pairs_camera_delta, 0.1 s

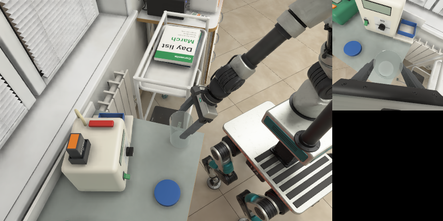R 57 55 951, -52 57 63, -17 -80 58, 89. Camera 1808, -1 -59 -81

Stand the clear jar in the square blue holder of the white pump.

position x=-38 y=-33 z=-15 rotation rx=+0.0 ry=-1.8 rz=-2.4 grip=-10
